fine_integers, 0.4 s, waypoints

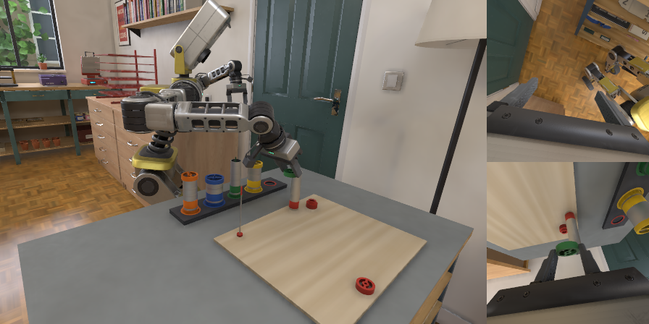R 372 -496 158, 52 37 -77, -58 81 0, 41. L 299 295 226, 11 -13 -98, -74 -68 0, 110. Base. Camera 145 -1204 427, 12 94 -32, 99 -11 4
37202,-49601,15765,-7545,23451,2676,4083,29867,29474,22643,28001,-12300,2413,11000,0,0,0

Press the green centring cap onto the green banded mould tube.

28575,-43559,19561,-12788,21453,4657,3084,29865,29471,22637,28003,-12298,2413,11000,0,-1,-2
